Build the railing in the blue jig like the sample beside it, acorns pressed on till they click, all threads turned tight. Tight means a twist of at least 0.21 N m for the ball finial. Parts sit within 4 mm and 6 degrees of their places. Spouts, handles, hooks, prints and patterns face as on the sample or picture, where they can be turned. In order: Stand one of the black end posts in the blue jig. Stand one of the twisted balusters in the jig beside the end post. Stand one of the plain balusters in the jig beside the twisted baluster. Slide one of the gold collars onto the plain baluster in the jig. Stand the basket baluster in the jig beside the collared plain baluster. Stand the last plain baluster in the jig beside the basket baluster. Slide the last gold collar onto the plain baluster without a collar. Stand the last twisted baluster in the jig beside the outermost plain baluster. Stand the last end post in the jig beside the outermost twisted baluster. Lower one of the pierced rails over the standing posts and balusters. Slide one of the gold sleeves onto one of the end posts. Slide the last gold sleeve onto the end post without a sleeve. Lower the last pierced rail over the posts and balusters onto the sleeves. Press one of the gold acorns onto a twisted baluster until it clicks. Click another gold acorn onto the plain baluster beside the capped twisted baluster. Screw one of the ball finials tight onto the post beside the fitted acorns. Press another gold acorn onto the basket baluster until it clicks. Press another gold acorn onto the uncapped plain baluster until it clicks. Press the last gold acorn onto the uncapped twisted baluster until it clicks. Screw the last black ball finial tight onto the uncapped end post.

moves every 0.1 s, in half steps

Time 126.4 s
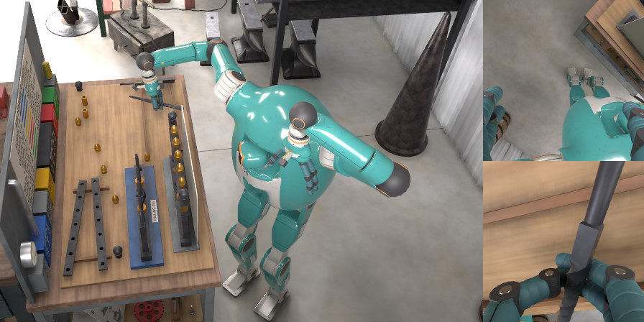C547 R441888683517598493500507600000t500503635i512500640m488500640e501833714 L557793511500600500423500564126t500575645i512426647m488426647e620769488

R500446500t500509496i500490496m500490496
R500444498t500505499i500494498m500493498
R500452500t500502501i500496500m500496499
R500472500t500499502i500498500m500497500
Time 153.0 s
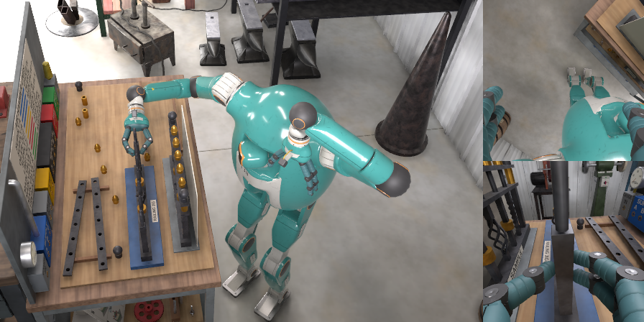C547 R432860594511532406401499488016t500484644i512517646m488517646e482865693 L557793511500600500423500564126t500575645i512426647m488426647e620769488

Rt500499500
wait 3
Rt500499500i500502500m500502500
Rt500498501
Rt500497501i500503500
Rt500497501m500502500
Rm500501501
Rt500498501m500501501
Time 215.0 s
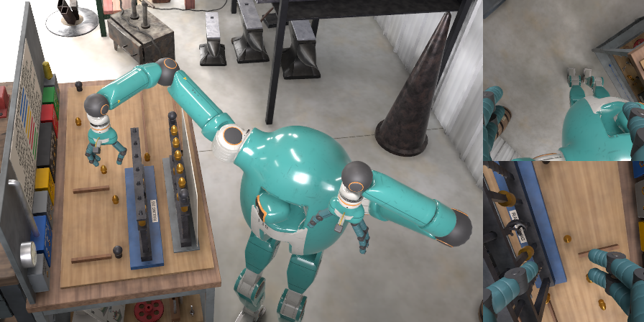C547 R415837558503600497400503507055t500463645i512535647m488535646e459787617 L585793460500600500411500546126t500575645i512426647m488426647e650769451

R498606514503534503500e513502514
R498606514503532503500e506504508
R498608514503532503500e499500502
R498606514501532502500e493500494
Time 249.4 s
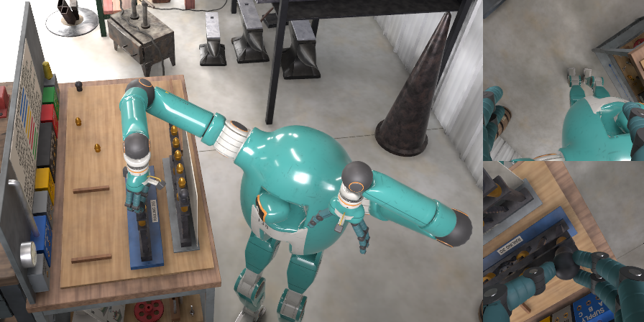C547 R448823506497600495463495407016t500485642i512517645m488517645e442781581 L585793460500600500411500546126t500575645i512426647m488426647e650769451

R502508501500570500500
R502508499501592498500
R502508499501604498500
R501508498500610500500
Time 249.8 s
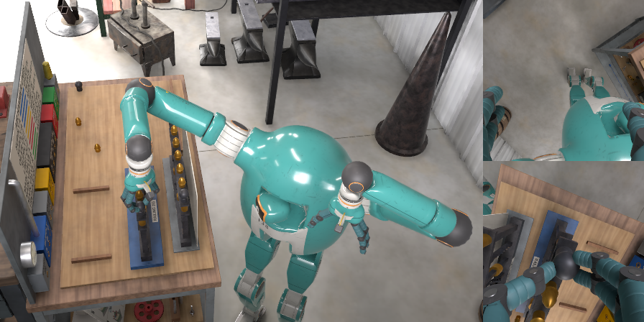C547 R449823506495600498417495445016t500485642i512517645m488517645e442780579 L585793460500600500411500546126t500575645i512426647m488426647e650769451

R501508496500612500500e503490490
R501508496498612499500e505488491
R501508498498612499500e503492490
R499508498501610498500e501494490
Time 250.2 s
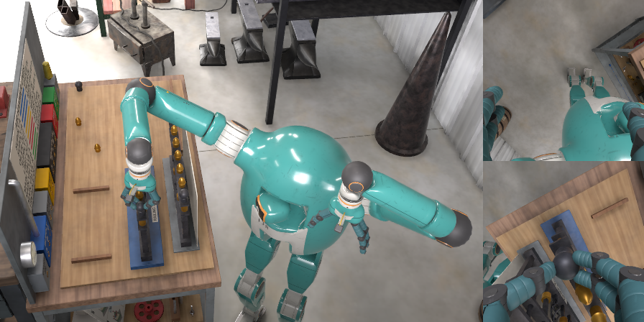C547 R449823505495600502406495534016t500485642i512517645m488517645e443777577 L585793460500600500411500546126t500575645i512426647m488426647e650770450

R497508497501612498500e501494490
R497508497500612500500e502494494
R497508497498612499500e502496494
R499508498498612499500t500533482e501498496
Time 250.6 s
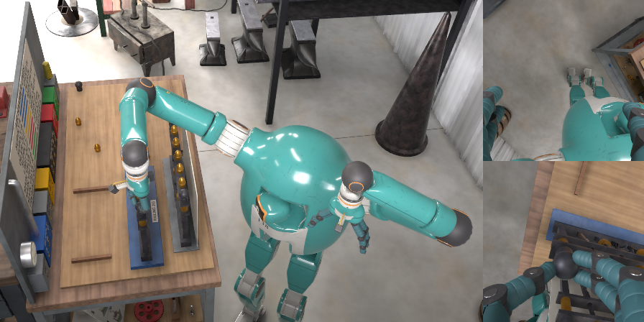C547 R449823504499600505461495592016t500485642i512517645m488517645e443776575 L585793460500600500411500546126t500575645i512426647m488426647e650769451

R496508499500612500500e501498502
R496508499500612500500
R496508499500612500500
R496508501500610500500
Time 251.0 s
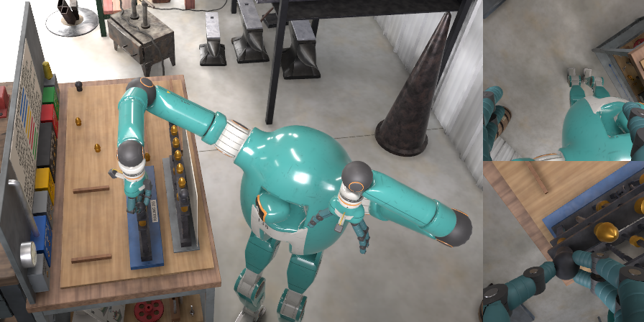C547 R448823504503600504542495591016t500484643i512517645m488517645e444775575 L585793460500600500411500546126t500575645i512426647m488426647e650769451

R495508503498612499500e501502511
R495508503498614499500e502500513
R497508503500612500500t500532483i500468482m500467481e501502511
R497508503501612498500e497510512
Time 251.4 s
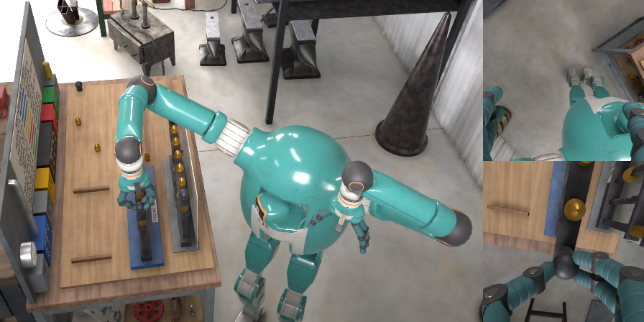C547 R448823505505600500595496530016t500484643i512517645m488517645e444776578 L585793460500600500411500546126t500575645i512426647m488426647e650769451

R497508503501612498500
R499508504501610498500
R501508504500612500500
R501508502500612500500
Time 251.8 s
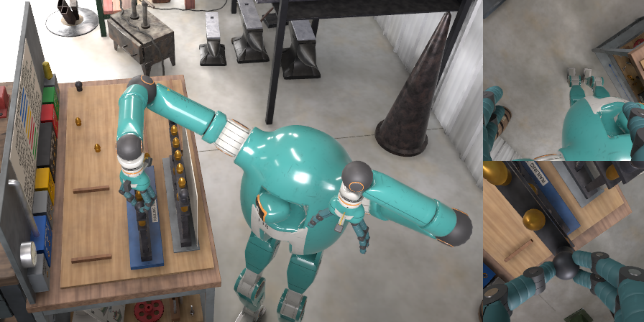C547 R447823505503600496587495451016t500484643i512517645m488517645e443778581 L585793460500600500411500546126t500575645i512426647m488426647e650769451

R501508502499612498500
R501508502499600498500
R499508502501582498500t500531483i500469482m500468481
R500508500501550498500
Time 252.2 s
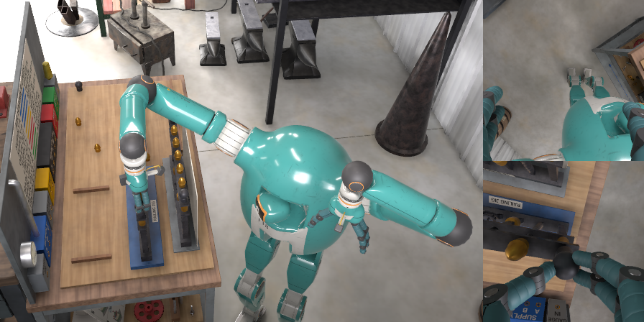C547 R448823506501600495537495407016t500484643i512517645m488517645e443778582 L585793460500600500411500546126t500575645i512426647m488426647e650769451

R500508500500520500500
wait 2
Rt500524489i500476488m500474487
Rt500509497i500491497m500491497
Rt500499500i500501500m500501500
R498508499501494498500t500498500i500502500m500502500
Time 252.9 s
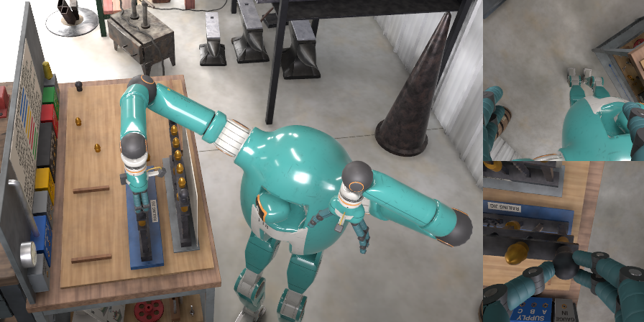C547 R448823506500600495534495406018t500483643i512518645m488518646e443778582 L585793460500600500411500546126t500575645i512426647m488426647e650769451

R498508499501466498500t500497500i500503500m500503500
R496506499500434500500
R497504497500410500500
R499502498502396501500
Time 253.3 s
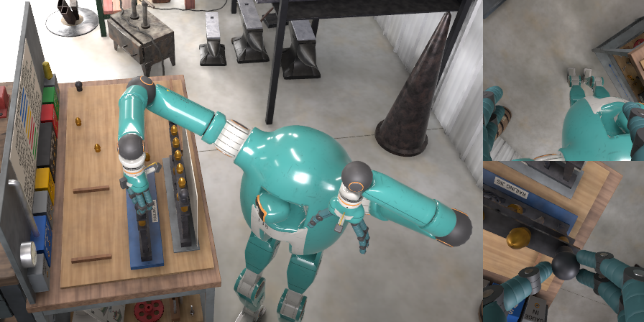C547 R447824505503600495570495429025t500479644i512522645m488521646e443779582 L585793460500600500411500546126t500575645i512426647m488426647e650769451

R499502498502392501500
R499502496502392501500e501492488
R499502496500390500500
R501500496500390500500
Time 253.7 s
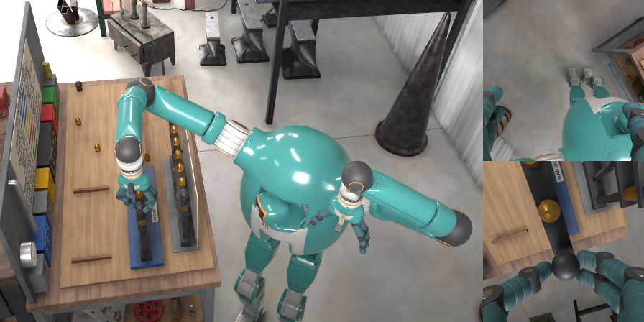C547 R447824505505600499600495503026t500479644i512522645m488521646e443778579 L585793460500600500411500546126t500575645i512426647m488426647e650769451

R501502496502392501500
R503502497502392501500
R503500497500390500500i500498499e501494488
R502500499500392500500t500501499
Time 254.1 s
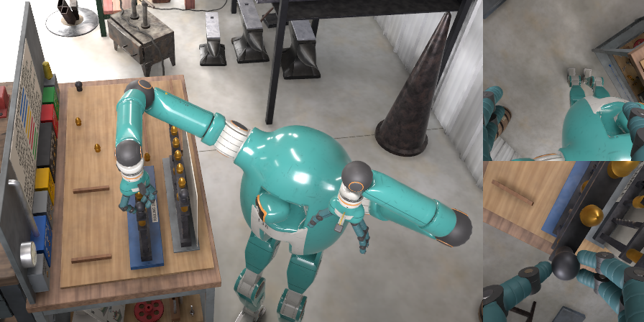C547 R448824504504600503566495575026t500479644i512522645m488521646e442778576 L585793460500600500411500546126t500575645i512426647m488426647e650769451

R502500499500392500500
R504502499502390501500
R504502499502390501500t500501500e499500496
R504502501500390500500i500498500
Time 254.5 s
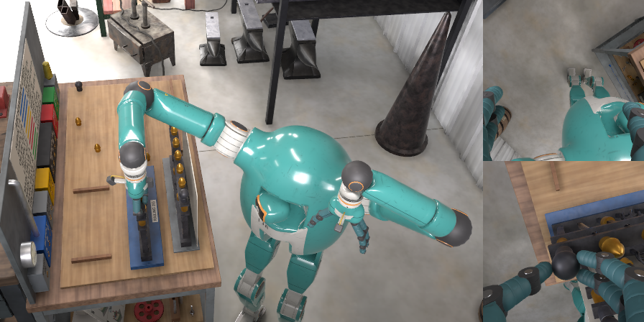C547 R448824504501600505500495600025t500480643i512522645m488521646e442778575 L585793460500600500411500546126t500575645i512426647m488426647e650769451

R502500501500392500500
R501500502500392500500i500497500e501500504
R501502502502390501500
R501500502502390501500
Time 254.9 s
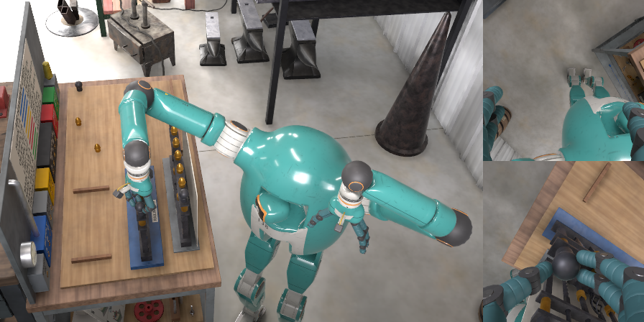C547 R449824505496600504421495561025t500480643i512522645m488522646e442779576 L585793460500600500411500546126t500575645i512426647m488426647e650769451

R501502502502392499500
R501502504501392498500
R499502504500392500500
R499500504500392500500i500497499e502504515
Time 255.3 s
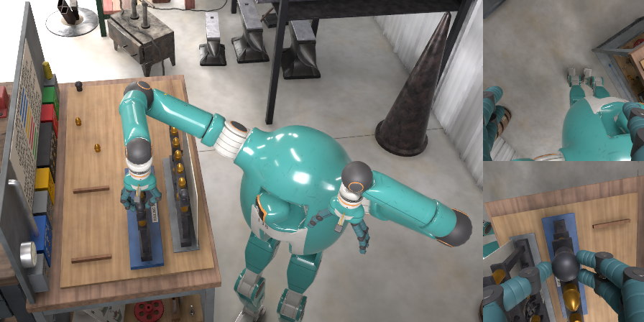C547 R449824505495600500401495484025t500480643i512522645m488522646e441781578 L585793460500600500411500546126t500575645i512426647m488426647e650769451

R499500504500390500500
R497500503502390501500m500499499
R495502503502392501500
R496502501502394501500
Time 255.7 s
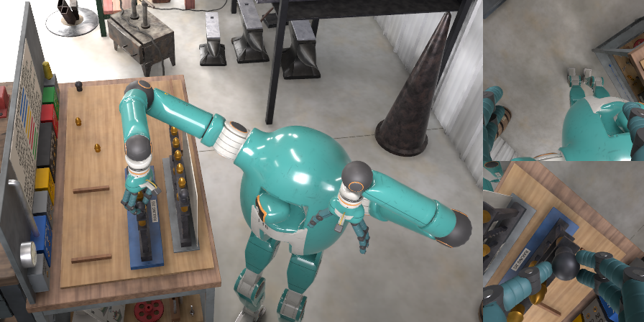C547 R448824506496600497437495423024t500480643i512521645m488521645e441782580 L585793460500600500411500546126t500575645i512426647m488426647e650769450

R498502501500402500500
R498502501500418500500e502498507
R498500499500450500500m500500501
hold
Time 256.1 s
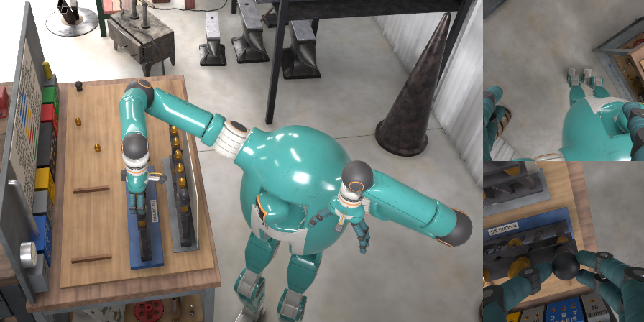C547 R448824506499600494500494400024t500480643i512521645m488521645e441782582 L585793460500600500411500546126t500575645i512426647m488426647e650769451

R500504500
Rt500502500
Rt500496502i500502501m500498501
R502502501t500504500i500496500m500495499
R502504501t500522490i500483494m500481493
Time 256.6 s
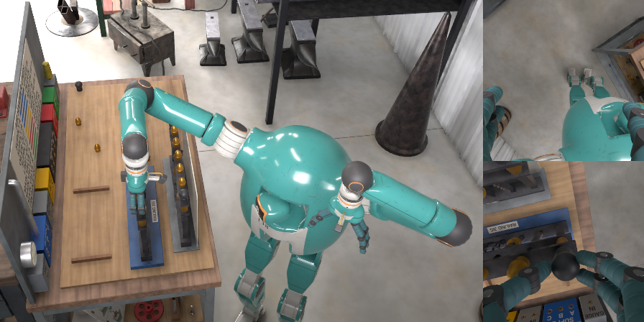C547 R448824506499600494501494400026t500478644i512521645m488521646e441783582 L585793460500600500411500546126t500575645i512426647m488426647e650769451

Rt500538477i500470486m500470485
R500502500502506501500t500538475i500469485m500468484
R502502501500534500500t500536478i500470486m500469485
R502502499500568500500t500533480i500470487m500470486
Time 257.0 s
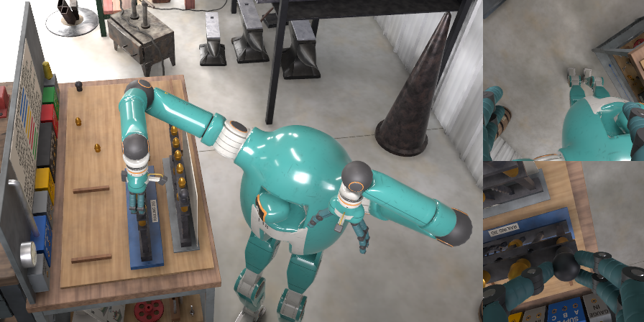C547 R448824506498600495490495401019t500483643i512519645m488519645e441782581 L585793460500600500411500546126t500575645i512426647m488426647e650769451

R502504499500592500500t500532481i500471487
R503504497500606500500t500532482i500472488m500471487
R503504497498610499500t500531482m500472487
R501504498498610499500e503492490
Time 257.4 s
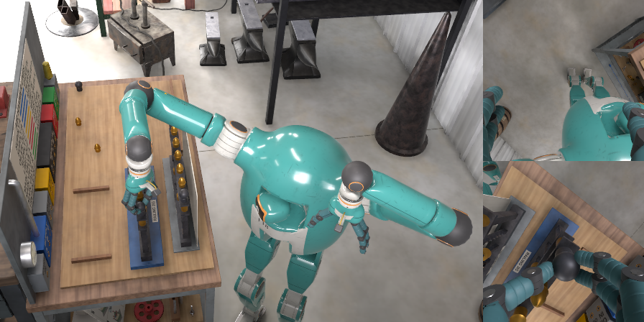C547 R449824506495600497426494433019t500482643i512519645m488519645e441782580 L585793460500600500411500546126t500575645i512426647m488426647e650769451

R501504498501612498500t500530484i500473489m500473488
R501504496501610498500i500474489
R501504496500612500500m500474488
R501504496500612500500t500529485m500474489e503490490
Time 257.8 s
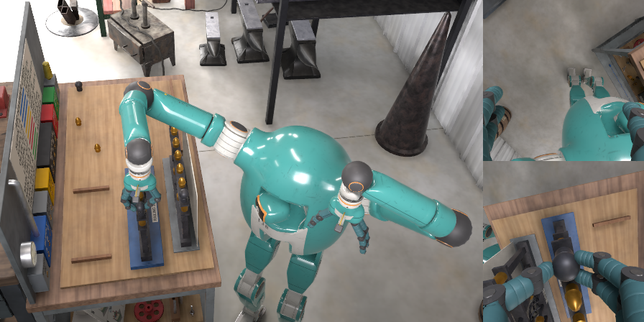C547 R449824505495600502401495509020t500482643i512519645m488519645e441780577 L585793460500600500411500546126t500575645i512426647m488426647e650769451

R499504496498610499500
R497504497498610499500
R497504497500612500500
R497504497500612500500t500528486i500476490m500476490e504492495
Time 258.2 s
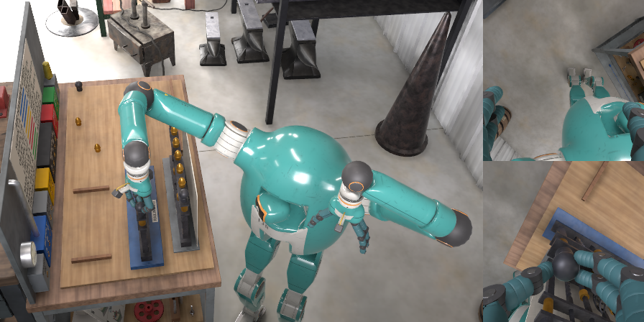C547 R449824505498600505439495579020t500482643i512519645m488519645e442779575 L585793460500600500411500546126t500575645i512426647m488426647e650769450

R496504499498610499500
R498504499498610499500t500527486
R496504499500612500500
R496504501500612500500m500477490e502496507
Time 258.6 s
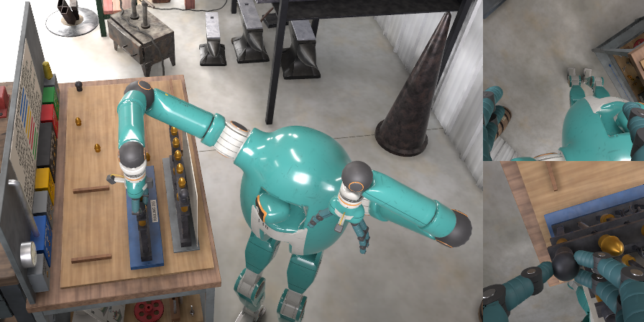C547 R448824504501600505506495600020t500482643i512519645m488518645e442778575 L585793460500600500411500546126t500575645i512426647m488426647e650770450

R496504501498610499500
R498504501498612499500
R497504503500610500500t500524489i500479492m500479492
R497504503500612500500t500525488i500478491m500478491
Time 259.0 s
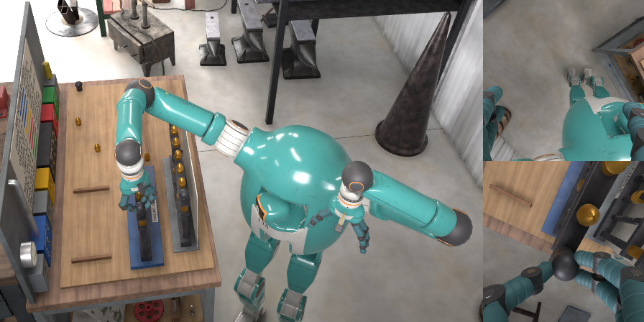C547 R448824505505600502583495555020t500482643i512519645m488518645e442779577 L585793460500600500411500546126t500575645i512426647m488426647e650769451

R499504504500610500500t500526487i500477490m500477490e504500516
R499504504500610500500
R501504504500612500500
R501504504498610501500
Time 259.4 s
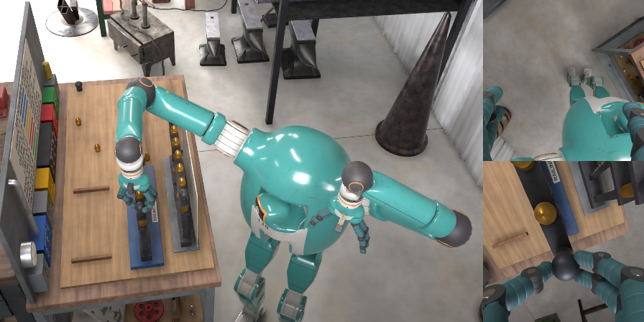C547 R448824505505600498597495476020t500482643i512519645m488518645e443779580 L585793460500600500411500546126t500575645i512426647m488426647e650769450

R501504504498610499500
R501504502500610500500e503498511
R501504502500598500500
R501504502500582500500
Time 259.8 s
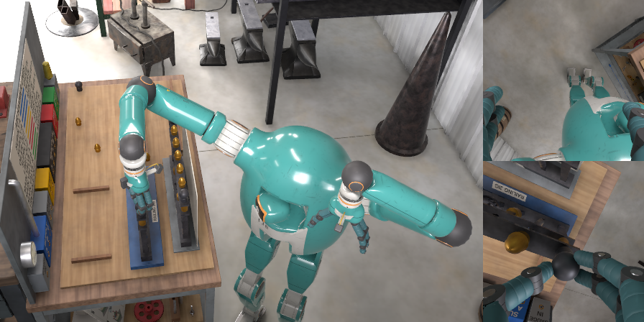C547 R448825506502600495552495415020t500482643i512519645m488518645e443779582 L585793460500600500411500546126t500575645i512426647m488426647e650769451

R501504502500550500500
R500504500500518500500
hold
hold
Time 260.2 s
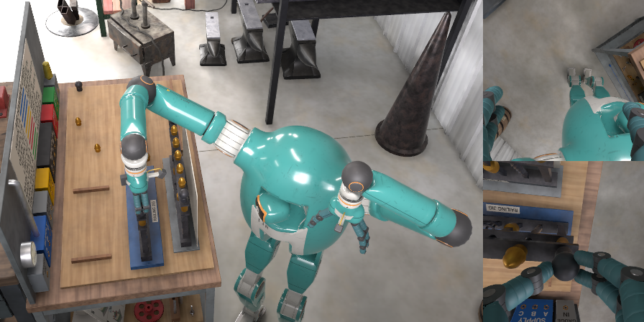C547 R448825506500600495532495405020t500482643i512519645m488519645e443779582 L585793460500600500411500546126t500575645i512426647m488426647e650769450

Rt500520491i500482493m500483493
R500502500t500507497i500494498m500494498
Rt500499500i500501500m500501500
R500502500500494500500t500498500i500502500m500502500
R499502502500466500500
R498502499502434501500
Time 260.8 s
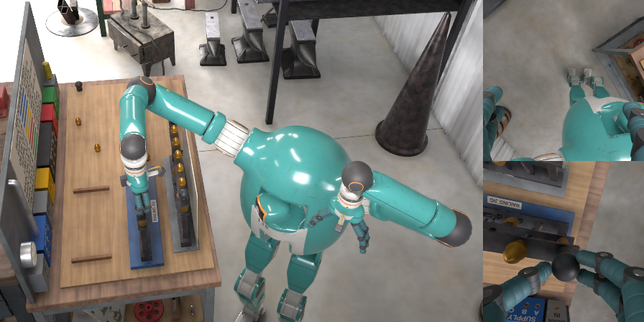C547 R448825506501600495548495412025t500479643i512522645m488521646e443780582 L585793460500600500411500546126t500575645i512426647m488426647e650769450

R496502499502410501500
R497502497500396500500e500496492
R499500498500390500500
R499500498502390501500
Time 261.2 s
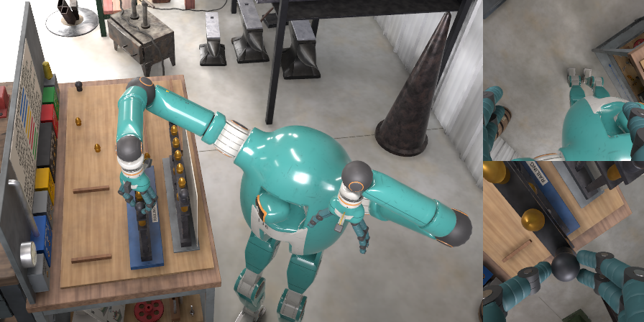C547 R447825505505600497595495471026t500479643i512522645m488521646e443779581 L585793460500600500411500546126t500575645i512426647m488426647e650769451

R499502498502392501500
R501500496500390500500e501494490
R501500498500390500500
R501500498502392501500
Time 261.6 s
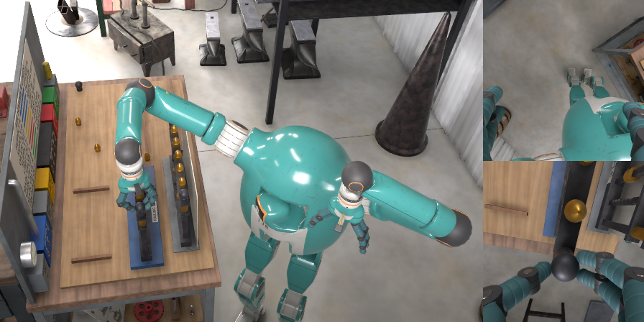C547 R448825505505600501586495550026t500479643i512522645m488522646e443778578 L585793460500600500411500546126t500575645i512426647m488426647e650769451

R501502496502392501500
R503500497500390500500
R502500499500390500500t500501500e501496496
R504502499500392500500m500499500
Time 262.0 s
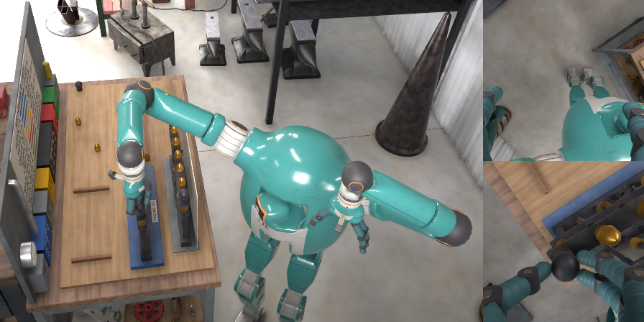C547 R448825504502600504522495597026t500479644i512522645m488522646e442778576 L585793460500600500411500546126t500575645i512426647m488426647e650769451

R504500499500392500500
R502502501502390501500i500499500
R502500501500390500500
R504500501500390500500i500498500e501500504
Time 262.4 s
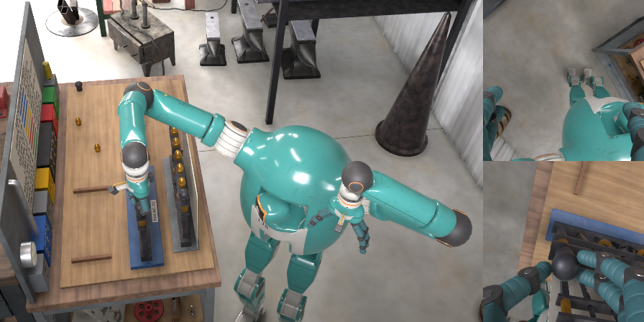C547 R449825505498600505443495582026t500479644i512523645m488521646e442779575 L585793460500600500411500546126t500575645i512426647m488426647e650769451

R502500501500390500500t500502499
R502500501500390500500
R501502502502392501500m500499499
R501502502502392501500i500498499
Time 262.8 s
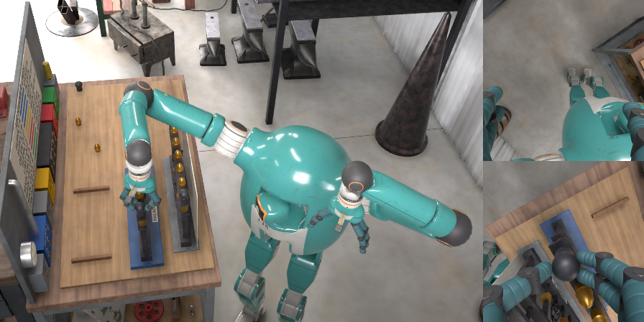C547 R449825505495600502403495524025t500480643i512522646m488521646e441780576 L585793460500600500411500546126t500575645i512426647m488426647e650769451

R499500502500390500500e500506515
R499500504500392500500
R499500504500390500500t500501500
R499502504502390501500t500501500
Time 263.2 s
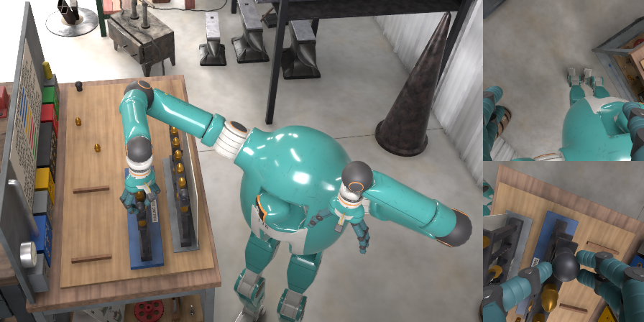C547 R449825506495600497422494437025t500480643i512521645m488521645e441782579 L585793460500600500411500546126t500575645i512426647m488426647e650769451

R498502501502390501500t500501500i500498500e501502511
R498502501502392501500t500499500m500499500
R498500501500402500500t500500499
R498502501501418498500t500500499
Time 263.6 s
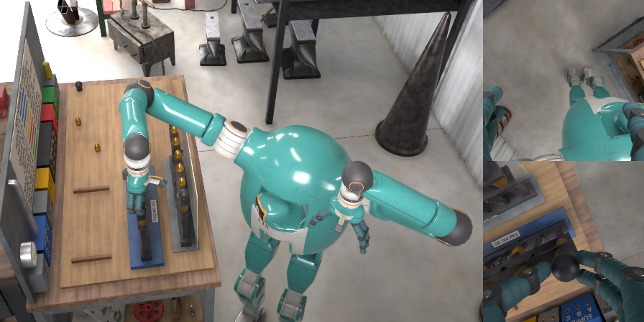C547 R448825506498600495487494401025t500479643i512521645m488521645e441783581 L585793460500600500411500546126t500575645i512426647m488426647e650769451

R498500501500452500500t500501500m500498501
R500500500502482501500
hold
R500502500m500499500
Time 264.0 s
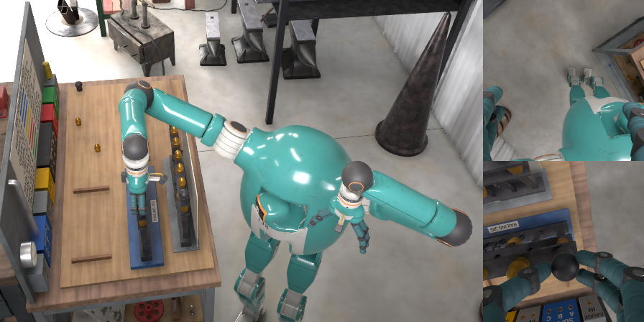C547 R448825506499600495502495400025t500479643i512521645m488520646e441783581 L585793460500600500411500546126t500575645i512426647m488426647e650769451

Rt500502500i500499499
Rt500504500i500496499m500495499
Rt500521492i500483494m500481493
R501504502t500535480i500470487m500469485
Rt500538475i500468484m500466482
R500506500500506500500t500536478i500469486m500467484
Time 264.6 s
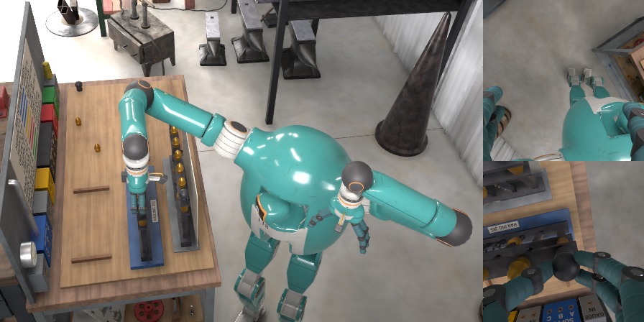C547 R448825506499600495502495400019t500482643i512519645m488519645e441783581 L585793460500600500411500546126t500575645i512426647m488426647e650769451

R500506500500534500500t500533480i500471487m500469485
R502506501500568500500t500531482i500472488m500470486
R502506499500592500500t500530483i500474489m500471487
R502506499500604500500t500529484m500472487e503492490
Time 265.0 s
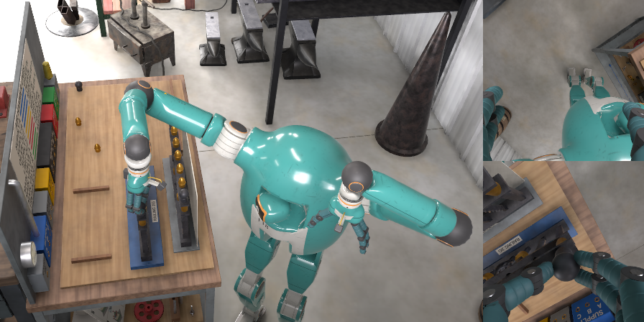C547 R449825506497600496459495409019t500482643i512519645m488518645e441783581 L585793460500600500411500546126t500575645i512426647m488426647e650769451

R502506499500610500500t500529485i500475490m500473488
R502506499498612499500t500528485
R501506496498610499500
R499506496501610498500e503488484
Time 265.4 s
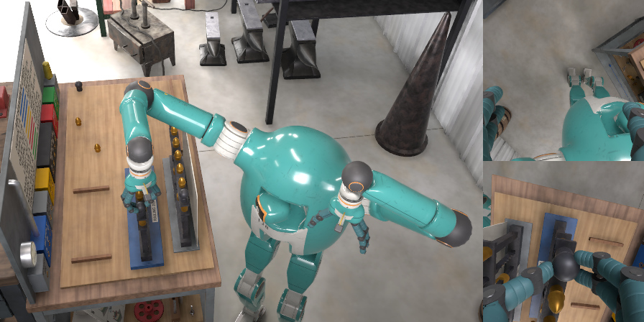C547 R449825505494600499406494467019t500482643i512519645m488519646e441781579 L585793460500600500411500546126t500575645i512426647m488426647e650769450

R499506496501610498500t500527486i500476490m500474489
R499506496500610500500
R499506498500612500500
R499506498498612499500e504492495
